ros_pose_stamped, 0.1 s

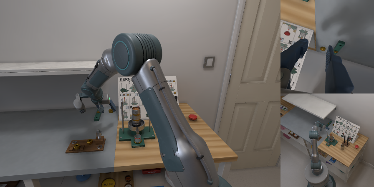R 645 323 112, 60 -7 -80, 4 100 -6, 55. Base. Camera -180 167 515, 93 -8 -35, -9 -100 -1
pose: {position: {x: 0.6455, y: 0.3229, z: 0.1120}, orientation: {x: 0.009, y: 0.949, z: -0.033, w: 0.314}}
gripper: {position: 0.0553}
base: {forward: 0.0000, left: 0.0000, turn_left: 0.000}

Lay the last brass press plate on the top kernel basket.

pose: {position: {x: 0.7012, y: 0.3371, z: 0.0860}, orientation: {x: 0.073, y: 0.925, z: -0.011, w: 0.372}}
base: {forward: 0.0000, left: 0.0001, turn_left: 0.000}
